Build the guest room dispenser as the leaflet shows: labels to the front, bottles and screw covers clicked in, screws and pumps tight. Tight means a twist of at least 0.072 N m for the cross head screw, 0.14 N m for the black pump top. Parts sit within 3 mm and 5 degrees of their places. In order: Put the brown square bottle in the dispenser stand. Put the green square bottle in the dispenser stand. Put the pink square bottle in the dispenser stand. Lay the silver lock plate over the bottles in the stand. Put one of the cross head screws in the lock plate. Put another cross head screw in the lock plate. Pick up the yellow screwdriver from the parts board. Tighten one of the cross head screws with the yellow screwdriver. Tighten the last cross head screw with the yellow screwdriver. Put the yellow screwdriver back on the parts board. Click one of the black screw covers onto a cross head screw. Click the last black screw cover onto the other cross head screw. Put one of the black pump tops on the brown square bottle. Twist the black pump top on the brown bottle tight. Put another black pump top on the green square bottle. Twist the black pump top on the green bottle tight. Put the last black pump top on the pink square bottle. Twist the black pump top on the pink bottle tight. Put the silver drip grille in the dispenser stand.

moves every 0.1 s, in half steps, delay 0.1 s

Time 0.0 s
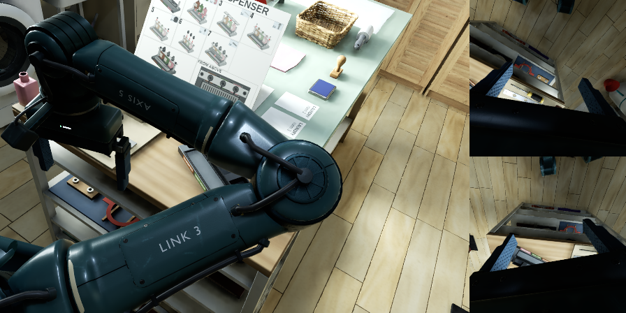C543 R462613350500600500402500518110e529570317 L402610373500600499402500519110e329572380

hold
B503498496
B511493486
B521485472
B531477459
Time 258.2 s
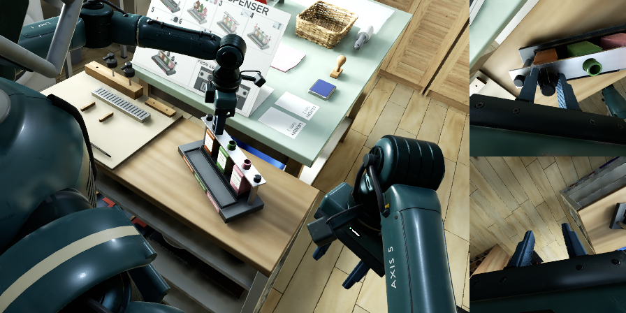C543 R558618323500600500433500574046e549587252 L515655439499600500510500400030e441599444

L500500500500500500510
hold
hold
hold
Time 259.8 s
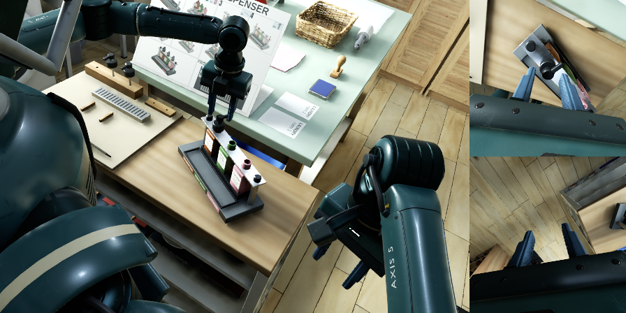C543 R558618323500600500433500574046e549587252 L515645439499600499599501485040e441594445

L500500500500376500500
L500500500500378500500e498502500
L500500500498376500500
L500498500498378498500e498494502
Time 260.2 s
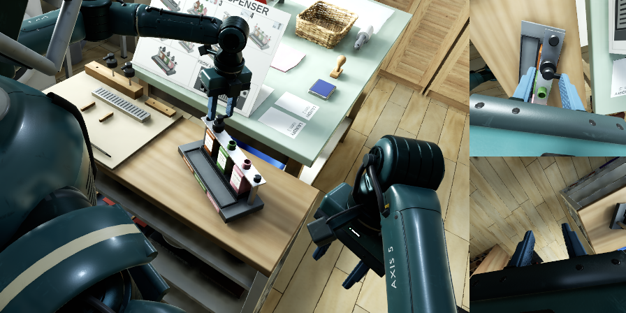C543 R558618323500600500433500574046e549587252 L515645439500600500574500567040e441595445

L500500500498378498500
L500500500500378500500
L500500500498376500500
L500500500498376500500
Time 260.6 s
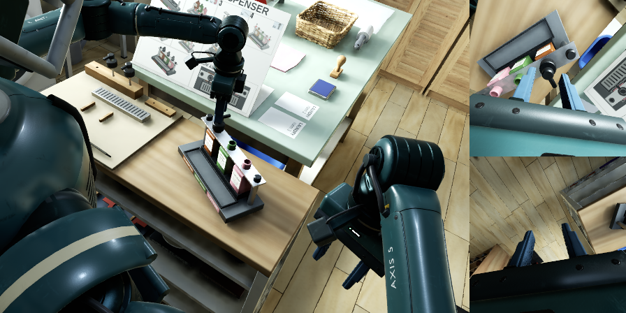C543 R558618323500600500433500574046e549587252 L515645439500600500496500600040e440595445

L500500500498376500500e502498500
L500500500498378500500
L500512500500404500500
L500532500500450500500
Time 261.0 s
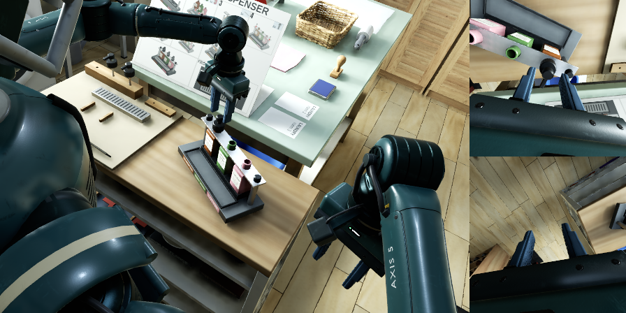C543 R558618323500600500433500574046e549587252 L515645439500600500428500569040e440595445

L500546500
L500550500
L500538500
L500518500
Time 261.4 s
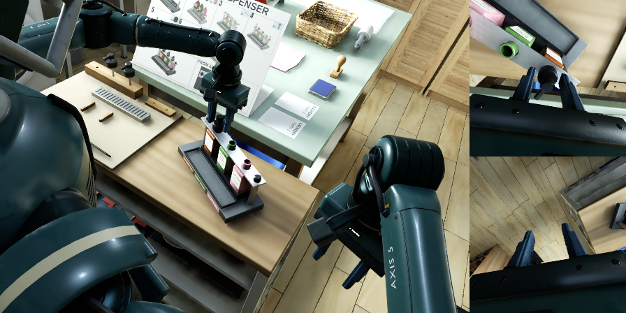C543 R558618323500600500433500574046e549587252 L515654439500600500420500560040e440599445

L500504500500500500460
hold
L500500500
hold
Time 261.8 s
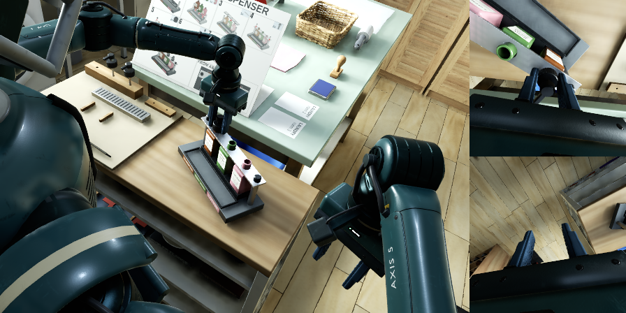C543 R558618323500600500433500574046e549587252 L515655439500600500420500560030e440600445

L500500500500526500500
L500500500500574500500e496494501
L500500500500610500500
L500500500502622500500
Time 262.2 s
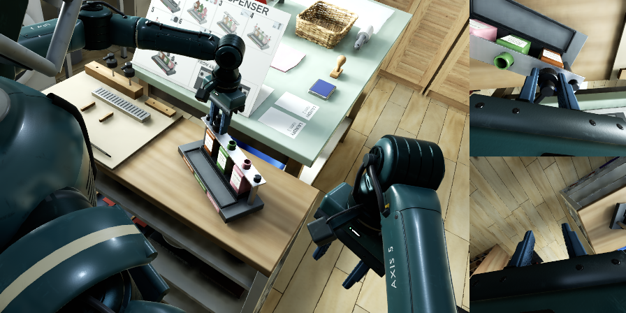C543 R558618323500600500433500574046e549587252 L515655439500600500444500583030e440600445

L500500500502622500500
L500500500502624500500e498494500
L500500500502624500500
L500500500502622500500
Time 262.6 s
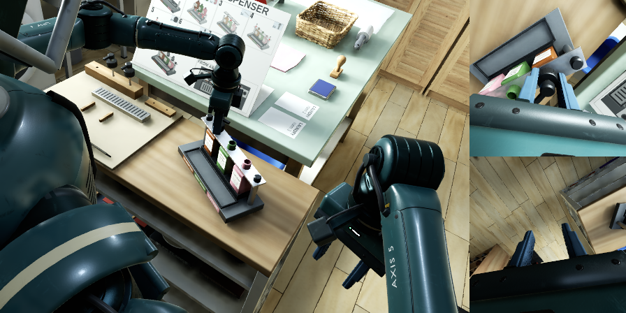C543 R558618323500600500433500574046e549586252 L515655439500600499529501596030e440599445

L500500500502622500500e504490501
L500500500502624500500
L500500500502624500500
L500500500502624500500
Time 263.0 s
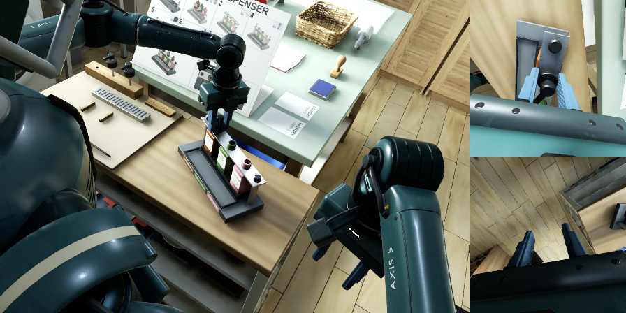C543 R558618323500600500433500574046e549587252 L515655439499600499592501539030e440598445

L500500500502624498500
L500500500502624498500e496494501
L500500500502622498500
L500500500502624498500
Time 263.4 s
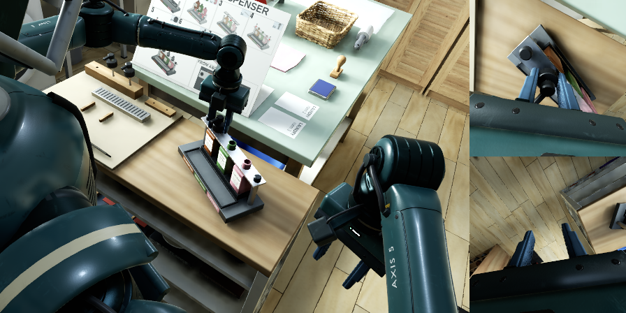C543 R558618323500600500433500574046e549587252 L515655439499600499589501454030e441598444

L500500500502624500500
L500500500502624500500e500492502
L500500500502598500500
L500500500502550500500
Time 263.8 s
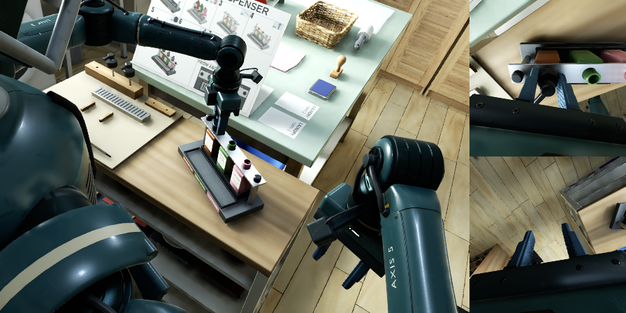C543 R558619323500600500433500574046e549586252 L515656439499600500521500402030e441597444

L498500500500514500500
hold
hold
L500500500500500500510
hold
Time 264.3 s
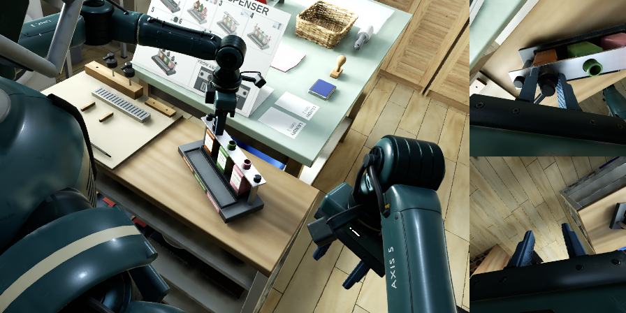C543 R558618323500600500433500574046e549587252 L515656439500600500509500400030e441597445

hold
hold
L500488500
L500468500
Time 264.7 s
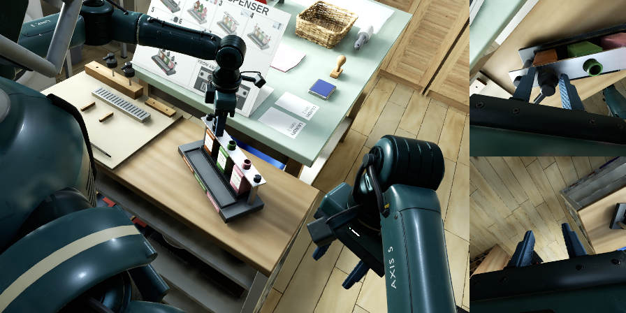C543 R558618323500600500433500574046e549587252 L515656439500600500509500400040e441597444

L500454500
L500450500
L500462500500474500500
L498482500500430500500
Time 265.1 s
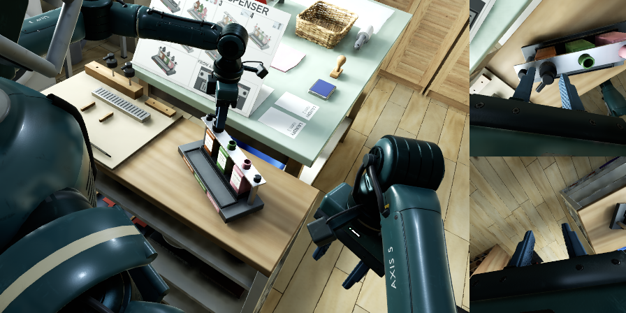C543 R558618323500600500433500574046e549587252 L515648439500600500509500400040e441593445

L500496500500398500500e500494500
L500500500498386500500
L500500500498384500500
L500502500498384500500
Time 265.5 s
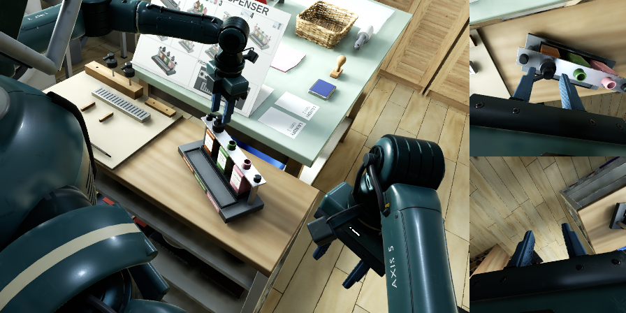C543 R558618323500600500433500574046e549586252 L515645439500600500566500425040e441592445

L500500500500386500500e500496502
L500500500500384500500
L500500500500384500500
L500500500498382500500
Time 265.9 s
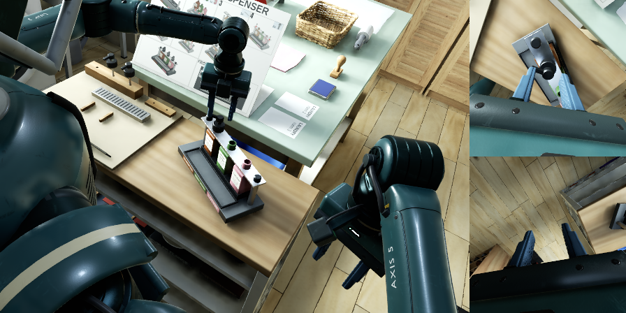C543 R558618323500600500433500574046e549587252 L515645439500600500600500497040e440592445

L500500500498384500500e498496502
L500500498498384500500
L500500500500384500500
L500500500500382500500
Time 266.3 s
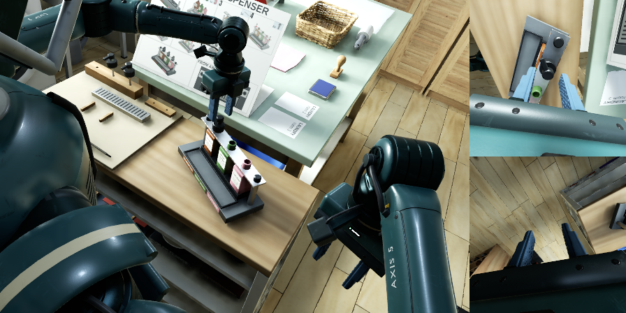C543 R558618323500600500433500574046e549587252 L515645439500600499569501572040e440592445

L500500500498384500500e498498502
L500500500498382498500
L500500500500382500500
L500500500500384500500
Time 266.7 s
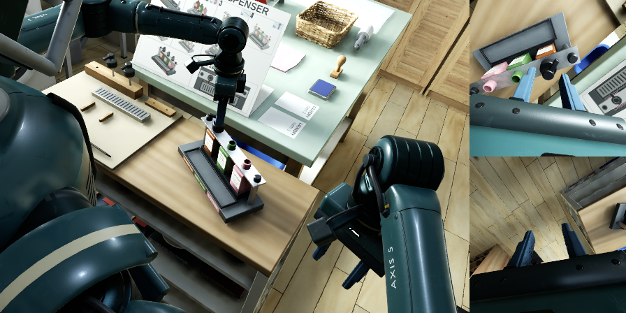C543 R558618323500600500433500574046e549587252 L515645439500600500493500600040e440593445

L500500500498384500500e500498500
L500500500498384498500
L500500500498384498500
L500502500498384500500
